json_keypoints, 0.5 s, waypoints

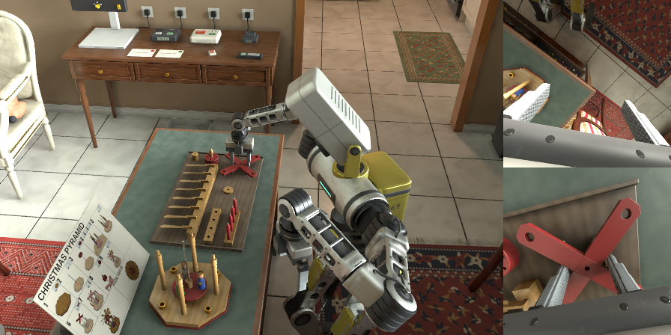R 184 -640 839, 1 0 -100, -89 45 -1, 58. L 311 229 1150, 0 0 -100, 0 100 0, 110. Base. Camera 657 1003 2097, -24 -76 -60, -95 32 -2
{"right": {"points": [183.3, -639.4, 959.1, 218.8, -657.2, 839.3, 149.0, -622.2, 838.8]}, "left": {"points": [310.8, 229.2, 1270.1, 310.8, 294.2, 1150.1, 310.8, 164.2, 1150.1]}, "base": [0.0, 0.0, 0.000]}

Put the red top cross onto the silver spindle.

{"right": {"points": [217.7, -552.3, 1014.9, 246.5, -571.0, 895.0, 189.0, -534.2, 894.9]}, "left": {"points": [310.6, 229.7, 1269.8, 310.6, 294.6, 1149.8, 310.6, 164.6, 1149.8]}, "base": [-0.2, 0.0, 0.000]}
